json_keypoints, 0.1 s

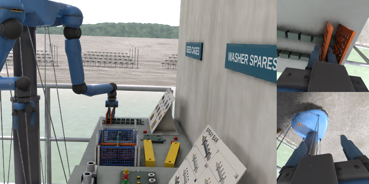R 165 -215 995, 0 0 -100, 0 -100 0, 94. L 117 587 877, 0 0 -100, -82 -57 0, 22. Base. Camera 1493 -1158 1459, -54 83 -17, 83 55 4
{"right": {"points": [164.8, -215.5, 1114.9, 164.8, -158.5, 994.8, 164.8, -272.5, 994.9]}, "left": {"points": [117.4, 586.9, 996.9, 99.7, 574.9, 876.9, 134.7, 599.0, 876.9]}, "base": [0.0, 0.0, 0.000]}

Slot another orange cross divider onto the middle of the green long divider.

{"right": {"points": [165.0, -215.4, 1114.9, 164.9, -158.4, 994.9, 164.9, -272.4, 994.9]}, "left": {"points": [116.4, 586.2, 996.5, 108.1, 581.1, 876.4, 124.9, 592.8, 876.5]}, "base": [-0.1, -0.1, 0.000]}
